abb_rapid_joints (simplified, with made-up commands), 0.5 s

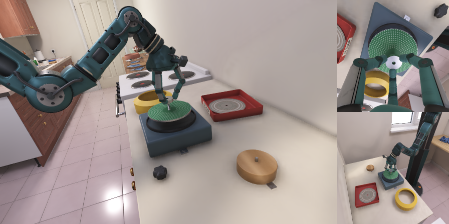R joints 28 26 99 -13 -87 -163, 496 -246 1045, 0 0 -100, -67 74 0, 33, tips 0 -23 152, 23 13 152, -21 12 152. Torso joints 813. Base. Camera 38 -553 1263, 74 51 -45, 50 -86 -15
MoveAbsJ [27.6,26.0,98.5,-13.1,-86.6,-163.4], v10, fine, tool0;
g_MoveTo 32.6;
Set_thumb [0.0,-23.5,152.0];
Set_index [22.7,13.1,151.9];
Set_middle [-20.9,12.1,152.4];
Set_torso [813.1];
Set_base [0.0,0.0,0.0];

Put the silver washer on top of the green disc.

MoveAbsJ [28.1,25.3,98.9,-10.7,-85.1,-166.1], v20, fine, tool0;
g_MoveTo 17.9;
Set_thumb [0.0,-13.7,148.0];
Set_index [9.9,6.0,146.2];
Set_middle [-7.2,4.8,146.2];
